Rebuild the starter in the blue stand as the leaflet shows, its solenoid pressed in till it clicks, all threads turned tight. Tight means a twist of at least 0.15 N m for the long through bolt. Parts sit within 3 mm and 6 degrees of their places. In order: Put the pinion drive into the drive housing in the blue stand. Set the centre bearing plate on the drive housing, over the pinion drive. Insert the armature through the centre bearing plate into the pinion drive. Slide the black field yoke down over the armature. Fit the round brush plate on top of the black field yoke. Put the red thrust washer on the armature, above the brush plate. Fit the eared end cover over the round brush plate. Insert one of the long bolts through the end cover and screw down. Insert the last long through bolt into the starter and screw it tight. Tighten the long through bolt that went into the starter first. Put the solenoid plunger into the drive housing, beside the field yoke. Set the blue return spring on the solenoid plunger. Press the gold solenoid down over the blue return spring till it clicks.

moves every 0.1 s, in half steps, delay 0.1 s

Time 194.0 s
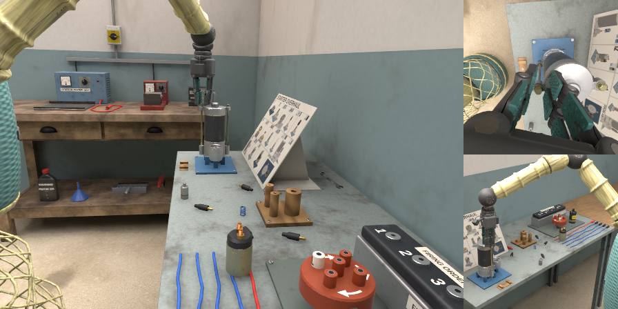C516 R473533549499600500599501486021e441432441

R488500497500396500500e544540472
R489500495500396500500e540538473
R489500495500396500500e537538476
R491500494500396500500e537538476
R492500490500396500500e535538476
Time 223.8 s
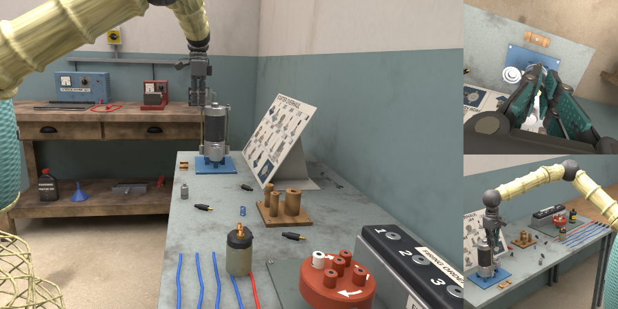C516 R469534546499600499495501600009e462455428

R505500512500604500500e470462521
R508500510500606500500e470462521
R508500508500604500500e468462521
R511500507498604500500e466462522
R511500505499604498500e463462524
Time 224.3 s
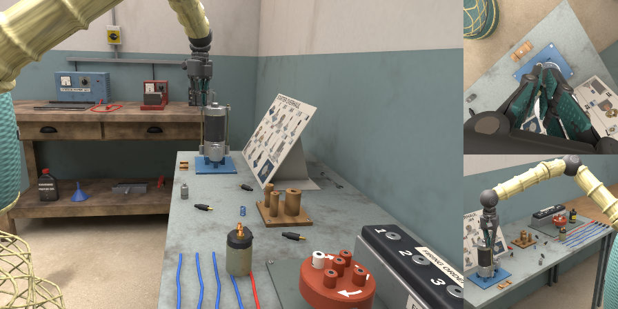C516 R471534549498600500581501559009e454445433

R512500501499604498500
R513500499499602498500
R509500498498584500500
R507500498498562500500e476478515
R503500497499534498500
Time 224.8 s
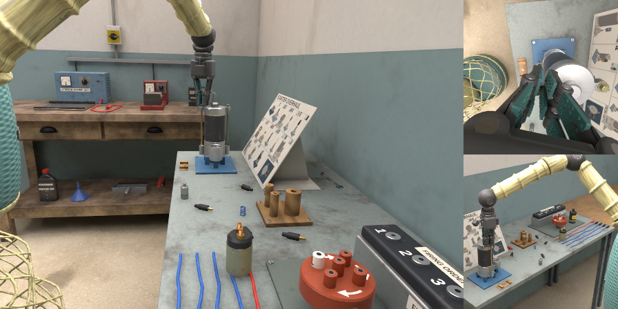C516 R474534549499600500596501472009e444435440

R500500498500512498512
hold
hold
hold
R500498502498498500500
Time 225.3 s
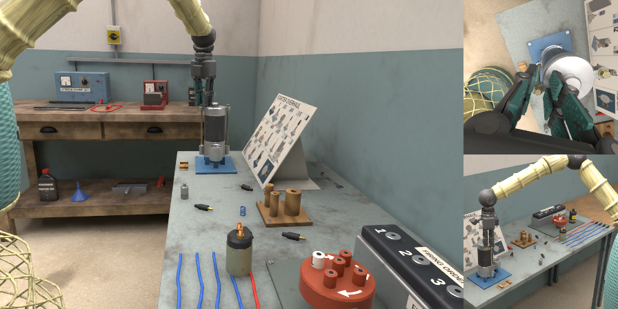C516 R474534549499600501590501457021e442433440

R498498501498482500500
R496498501500462500500
R494500500500438500500
R489500501500418500509e536534480
R489500501500410500500e541540477
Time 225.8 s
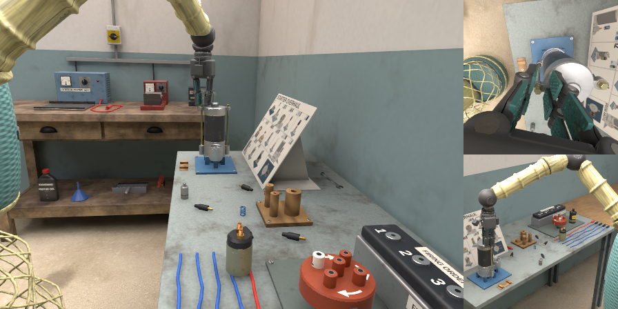C516 R473534549500600500599500483021e445436439

R490500500500408500500e536536478
R489500495500406500500e532534479
R489500495500408500500e532534481
R493498494500408502500e530534481
R494500492500406502500e529534483
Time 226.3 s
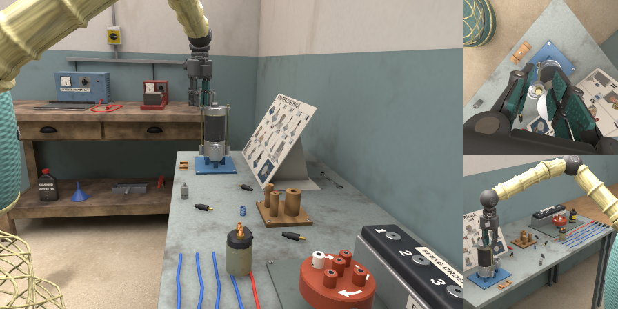C516 R471534548499600500577500564030e454445433

R494502490500408500500e527534482
R494502490500410500491e525534484
R498502493500424500500e520528486
R499500496500444500500
R499500498500470500500
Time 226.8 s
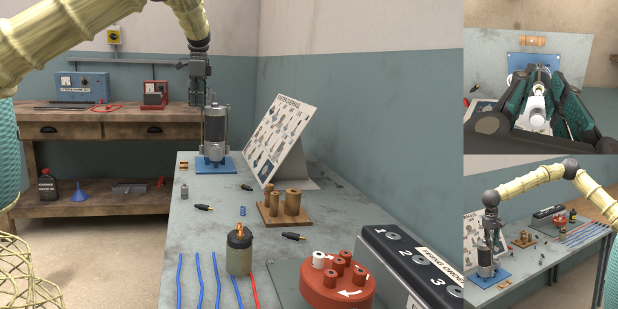C516 R470534546499600499505501600020e461454428

R498500500500490500500
hold
hold
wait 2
R498498500500500500479
hold
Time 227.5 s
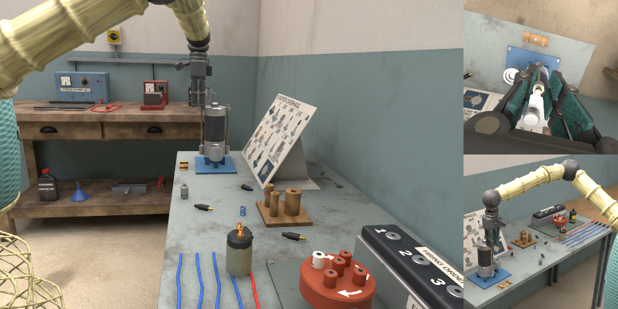C516 R470534546499600499492501600021e462455428

R500500500
hold
R500500502500504500500
R500500502500514500500
R499500504500528500500
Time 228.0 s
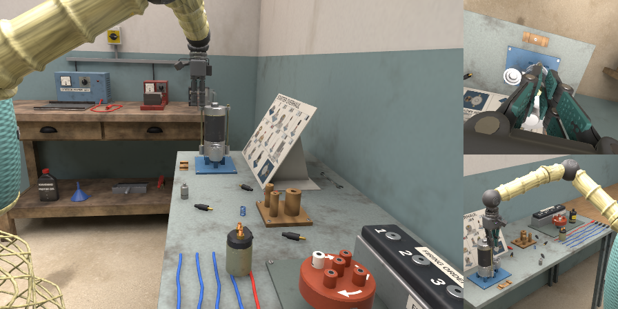C516 R469534546499600499493501600009e462455428

R499500506500542500500e490488506
R499500506500552500500
R500500506500554500500
R500500506500554500500e487482511
R500500506500556498500
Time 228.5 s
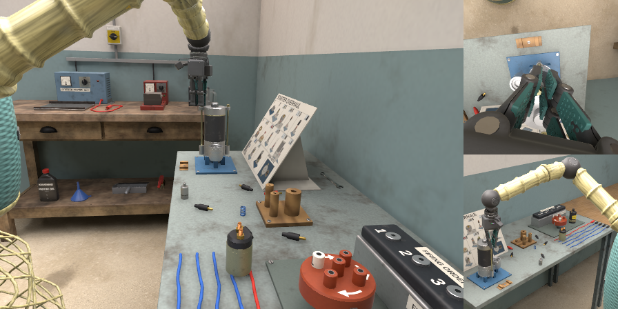C516 R470534547499600500531501595009e459451430

R502500507500556500500
R503500505500556500500e485484511
R503500505500550500500
R501500502500540500500
R501500502500526500500
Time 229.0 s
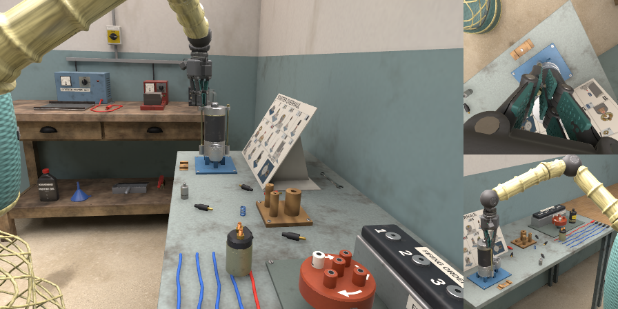C516 R470534548499600500572501569009e455446433

R500500500500514500500
R500500500
hold
hold
R498500500500500500513
hold
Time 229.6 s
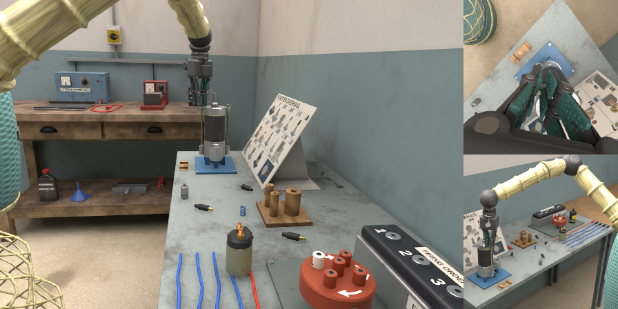C516 R471534549499600500580501560009e454445434

hold
hold
hold
hold
R502482500
R504464501
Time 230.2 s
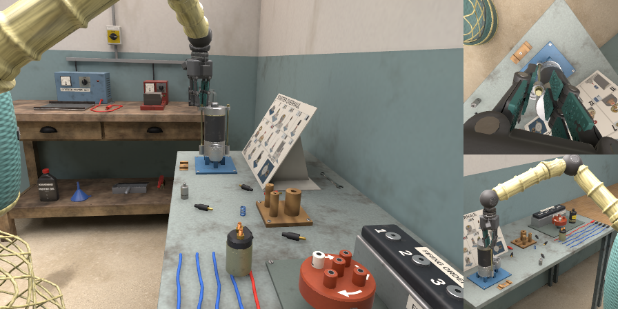C516 R471534549499600500580501560023e454445433

R516462502e498496500
R530472503498502500500e503504505
R558482508e507514512
R575486513500504500500e510520517
R576490511e512524519
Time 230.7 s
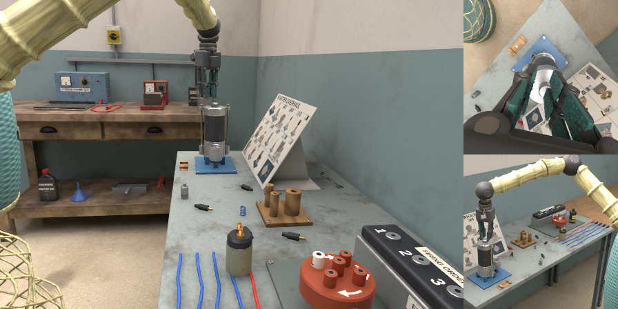C516 R480526550499600500581501559022e454445434

R570496509500502498500e512524519
R552514507500502498500
R536528505
R520536503
R508532502
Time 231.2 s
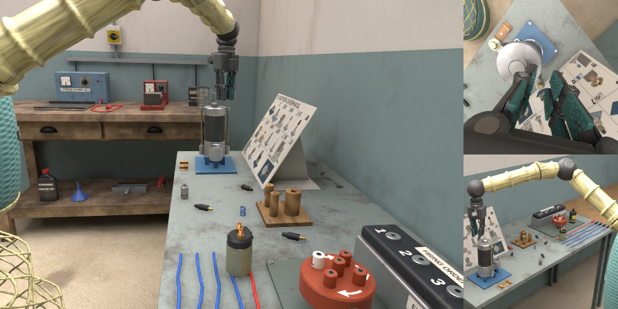C516 R495529552499600500582501557022e457451439

R500522500
R498512500
R498506500
R500504500
hold
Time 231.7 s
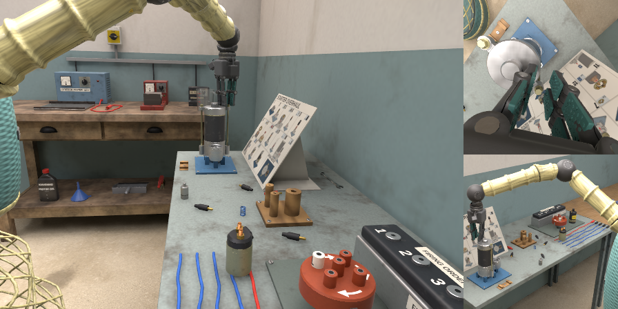C516 R495534552499600500582501557022e458453440

hold
hold
R498500501500500500478
hold
hold
hold
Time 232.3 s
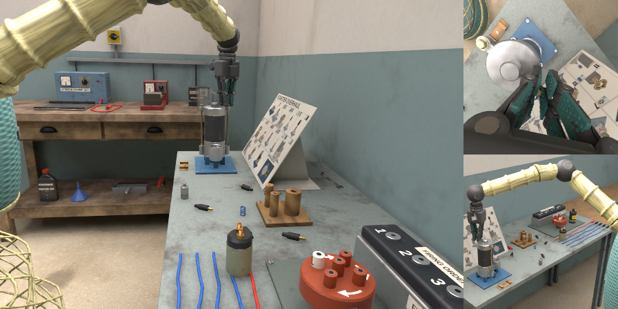C516 R495534552499600500582501557009e458453440

R502500500500514500500
R503500503498540500500
R508500502498566500500e486486515
R510500502500590500500e483482516
R510500500500604500500e477476519
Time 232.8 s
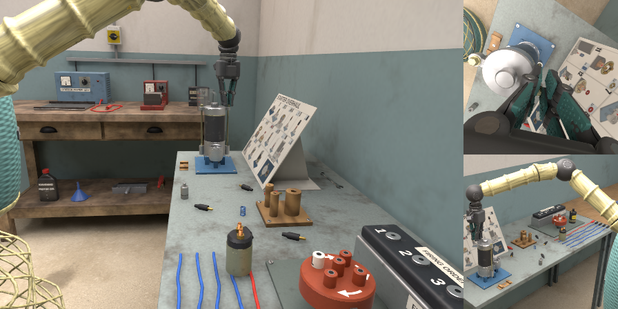C516 R496534553499600499597501525009e456451442

R511500499500610500500e472472522
R509502496498610500500e470470521
R508502494498608500500e468470521
R506502491498610500500e466468522
R505502489498610500500e464468522
